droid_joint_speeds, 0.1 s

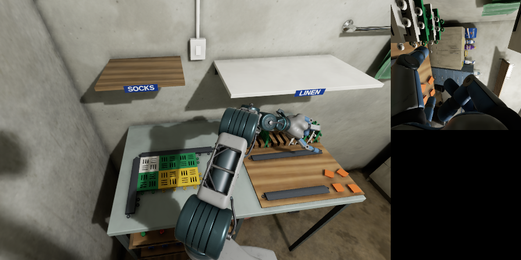R joints -38 72 53 74 56 -5 76, 522 -452 1009, -5 -96 -27, -71 -16 68, 51, tips 0 -87 158, -24 0 96, 0 -17 125, -87 0 158. Torso joints 562. Base. Camera 22 151 1541, 73 -11 -67, -15 -99 0

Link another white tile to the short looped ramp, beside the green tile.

[0.72, -1.07, 0.49, -0.93, 0.28, 0.38, -0.30, 0.70, 0.000, 0.000, 0.000, 0.000, 0.000, 0.000, 0.000, 0.000, 0.000, 0.000, 0.000, 0.000, 0.000, 0.000, 0.000, 0.00]
